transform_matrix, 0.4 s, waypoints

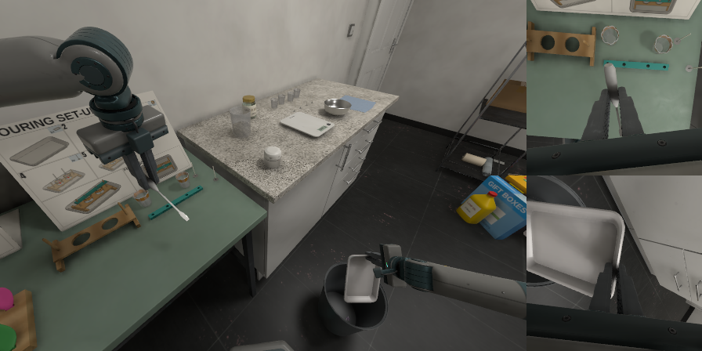R 464 -487 559, 59 -5 -80, 80 -8 59, 9. L 497 231 1025, 13 17 -98, 79 -61 0, 15. Base. Head -6 41. Camera 138 -10 1336, 75 -7 -66, -10 -100 0
right matrix: 0.090 0.801 0.593 0.464 0.996 -0.076 -0.048 -0.487 0.006 0.594 -0.804 0.559; gripper: 0.009
left matrix: 0.599 0.790 0.133 0.497 0.772 -0.613 0.166 0.231 0.212 0.003 -0.977 1.025; gripper: 0.015
base: 0.000 0.000 0.000
head: -0.100 0.720

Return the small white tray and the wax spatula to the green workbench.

right matrix: 0.091 0.801 0.592 0.465 0.996 -0.077 -0.048 -0.486 0.007 0.594 -0.805 0.663; gripper: 0.000
left matrix: 0.599 0.790 0.133 0.497 0.773 -0.613 0.164 0.231 0.211 0.004 -0.977 1.130; gripper: 0.000
